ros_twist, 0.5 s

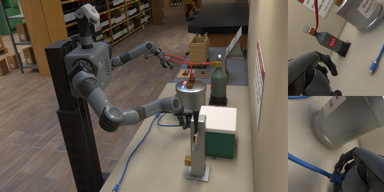R 586 -68 59, 26 -11 -96, 46 89 2, 1, tips 15 32 106, 25 58 109, 6 40 79, -13 42 57. L 444 551 192, 29 22 -93, -83 54 -13, 18, tips 17 -22 108, 26 -70 109, 6 -44 75, -13 -40 66. Base. Camera 611 -1353 872, -18 89 -42, 98 16 -9

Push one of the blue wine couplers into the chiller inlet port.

right_twist: {linear: {x: 0.020, y: -0.003, z: -0.001}, angular: {x: 0.00, y: 0.00, z: 0.00}}
right_gripper: {position: 0.000}
right_thumb: {thumb_x: 0.000, thumb_y: 0.000, thumb_z: 0.000}
right_index: {index_x: 0.000, index_y: 0.000, index_z: 0.000}
right_middle: {middle_x: 0.000, middle_y: 0.000, middle_z: 0.000}
right_ring: {ring_x: 0.000, ring_y: 0.000, ring_z: 0.000}
left_twist: {linear: {x: 0.000, y: 0.000, z: 0.000}, angular: {x: 0.00, y: 0.00, z: 0.00}}
left_gripper: {position: 0.018}
left_thumb: {thumb_x: 0.000, thumb_y: 0.000, thumb_z: 0.000}
left_index: {index_x: 0.000, index_y: 0.000, index_z: 0.000}
left_middle: {middle_x: 0.000, middle_y: 0.000, middle_z: 0.000}
left_ring: {ring_x: 0.000, ring_y: 0.000, ring_z: 0.000}
cmd_vel: {linear: {x: 0.000, y: 0.000}, angular: {z: 0.000}}
